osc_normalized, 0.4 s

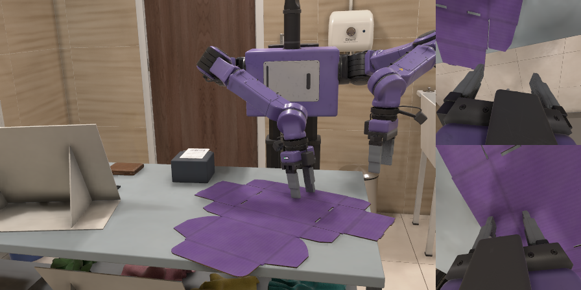R 546 50 18, 12 15 -98, 79 -62 0, 55. L 574 253 111, 7 -3 -100, -90 43 -7, 94. Base. Camera 1769 60 493, -94 -20 -26, -19 98 -4

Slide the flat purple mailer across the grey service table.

[0.112, -0.132, 0.097, 0.000, 0.005, 0.060, -0.17, 0.000, 0.000, 0.000, 0.000, 0.000, 0.000, -1.00, 0.000, 0.000, 0.000]
